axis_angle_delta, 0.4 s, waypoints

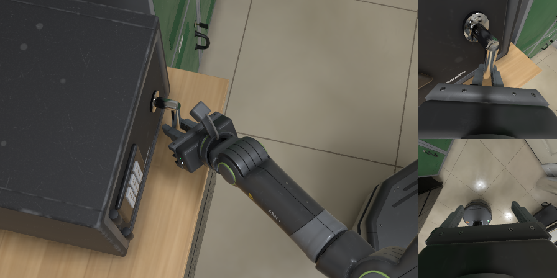R 639 -234 1100, 0 0 -100, 0 -100 0, 110. L 491 603 976, 74 22 -63, 14 -97 -17, 17. Camera 121 753 2104, 27 -16 -95, -53 -85 -1

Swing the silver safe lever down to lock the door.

right position: 0.1 0.0 -0.1; rotation: 0.95 0.28 0.12 0.1
left position: 2.1 -1.6 -0.2; rotation: -0.71 -0.71 -0.01 13.3; gripper: 0.0
